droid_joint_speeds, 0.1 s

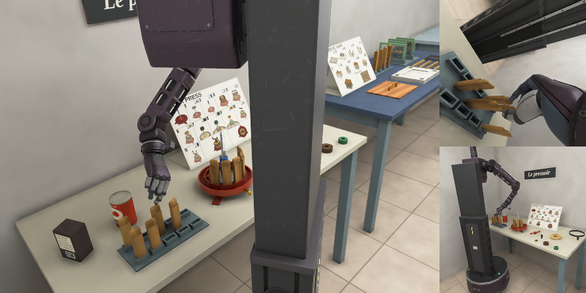R joints 34 44 -93 84 116 -41 -152, 270 -92 137, 24 44 -86, -84 54 5, 9, tips 13 24 105, 13 54 105, 5 36 62, -8 34 55, -18 33 50. Torso joints 868. Base. Camera -186 537 670, 33 -82 -47, -94 -34 -8

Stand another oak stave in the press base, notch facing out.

[-0.10, -0.11, 0.08, -0.24, 0.07, -0.06, -0.18, 0.89, 0.000, 0.000, 0.000, 0.000, 0.000, 0.000, 0.000, 0.000, 0.000, 0.000, 0.000, 0.000, 0.000, 0.000, 0.000, 0.000, 0.000, 0.000, 0.00]
